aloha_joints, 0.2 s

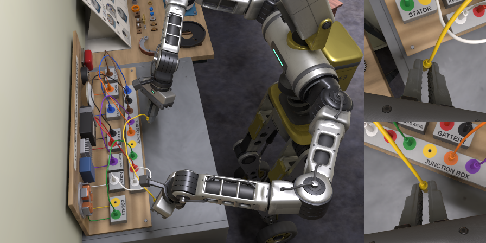R joints 104 22 -107 94 84 -59 49, 522 -13 137, 37 22 -90, 46 -89 -3, 10. L joints 100 57 -104 84 104 -61 -16, 560 290 137, 32 -29 -90, -64 -77 3, 10. Torso joints 465. Base. Camera 600 775 1174, -14 -58 -81, -97 24 -1
[1.747, 0.989, -1.809, 1.463, 1.819, -1.066, -0.273, 0.09, 1.815, 0.381, -1.864, 1.640, 1.474, -1.029, 0.850, 0.09, 0.465, 0.000, 0.000, 0.000]

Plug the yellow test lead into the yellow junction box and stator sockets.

[1.677, 0.879, -1.775, 1.317, 1.848, -0.996, -0.255, 0.00, 1.761, 0.341, -1.858, 1.551, 1.415, -0.961, 0.897, 0.00, 0.465, 0.000, 0.000, 0.000]
